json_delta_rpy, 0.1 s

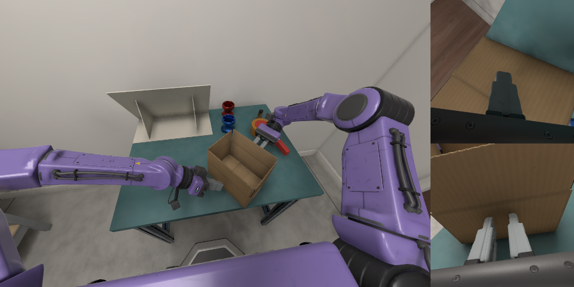R 463 -221 85, -55 73 -41, 80 60 0, 22. L 335 -52 82, -3 -78 -62, 86 29 -41, 0. Base. Head -8 50. Camera 126 -11 572, 64 -9 -77, -14 -99 0

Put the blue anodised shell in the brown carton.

{"right": {"position": {"x": 5.5, "y": -3.8, "z": 4.1}, "rotation": {"roll": -0.2, "pitch": -1.5, "yaw": 1.0}}, "left": {"position": {"x": -2.0, "y": 3.3, "z": 1.9}}}
